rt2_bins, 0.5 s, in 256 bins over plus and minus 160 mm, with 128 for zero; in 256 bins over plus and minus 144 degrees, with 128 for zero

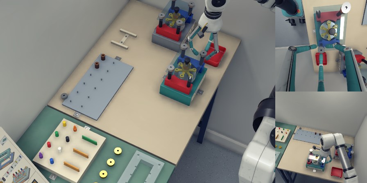R 400 -366 147, 0 0 -100, 86 -51 0, 36, tips 0 -25 199, 22 12 199, -21 12 200. Base. Camera 48 793 1439, 29 -53 -80, -85 -52 4

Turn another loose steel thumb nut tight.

0 128 128 128 128 128 123 217 128 132 129 125 126 128 133 125 128 128 128 128
